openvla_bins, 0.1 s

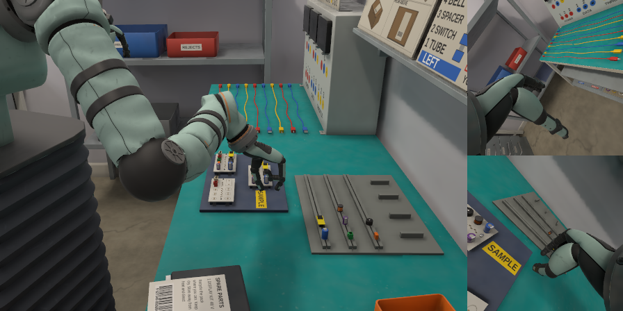R 78 66 905, 5 91 41, 100 -3 -6, 11, tips 13 23 104, 13 56 106, 5 37 62. L -356 -302 1274, 1 91 42, -38 39 -84, 81, tips 13 10 103, 18 -89 104, 3 -89 105. Base. Camera 511, -2 -91 -42

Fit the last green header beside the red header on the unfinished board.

144 133 117 128 128 128 35 128 128 128 128 128 128 128 128 128 128 128 128 128 128 128 255 128 128 128 128 128 128 128 128 128 128 128 128
